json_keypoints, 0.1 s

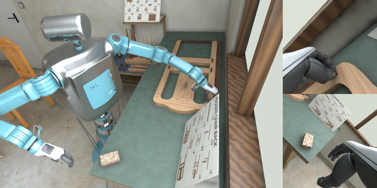R 291 -401 167, 0 0 -100, 91 42 0, 64, tips 15 7 124, 21 86 125, 5 86 125. L 637 433 55, 0 0 -100, -91 -41 0, 3, tips 15 -39 124, 24 -59 125, 6 -56 125. Base. Camera 910 -436 896, -54 53 -65, 77 63 -13
{"right": {"points": [291.7, -401.7, 286.7, 253.0, -419.2, 166.8, 329.5, -383.6, 166.6], "thumb": [15.3, 6.8, 123.8], "index": [21.1, 86.3, 125.1], "middle": [4.6, 86.0, 124.8]}, "left": {"points": [636.5, 432.9, 174.5, 626.4, 428.1, 54.5, 647.4, 437.7, 54.5], "thumb": [14.8, -39.0, 123.9], "index": [23.9, -58.6, 125.2], "middle": [6.1, -55.6, 124.8]}, "base": [0.0, 0.0, 0.000]}

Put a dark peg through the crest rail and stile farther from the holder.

{"right": {"points": [291.8, -401.6, 286.6, 253.0, -419.1, 166.8, 329.6, -383.5, 166.5], "thumb": [14.7, 6.7, 123.6], "index": [21.1, 86.6, 125.0], "middle": [4.7, 86.6, 124.8]}, "left": {"points": [636.4, 432.7, 165.5, 627.8, 428.8, 45.5, 646.0, 437.1, 45.6], "thumb": [15.3, -51.9, 119.1], "index": [22.0, -50.7, 122.4], "middle": [6.3, -49.7, 121.8]}, "base": [0.0, -0.1, 0.000]}
